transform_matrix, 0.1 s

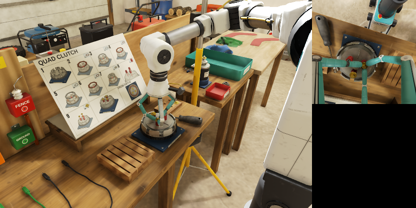R 439 -152 52, 1 0 -100, 29 96 0, 15, tips 0 -12 165, 13 6 166, -12 9 166. Base. Camera 59 414 591, 48 -69 -54, -82 -57 0
matrix: -0.958 0.286 0.008 0.439 0.286 0.958 0.000 -0.152 -0.008 0.002 -1.000 0.052; gripper: 0.015; thumb: 0.000 -0.012 0.165; index: 0.013 0.006 0.166; middle: -0.012 0.009 0.166
base: 0.000 0.000 0.000

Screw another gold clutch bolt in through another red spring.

matrix: -0.968 0.252 0.007 0.440 0.252 0.968 0.001 -0.152 -0.006 0.003 -1.000 0.051; gripper: 0.011; thumb: 0.000 -0.013 0.166; index: 0.011 0.006 0.166; middle: -0.010 0.006 0.166
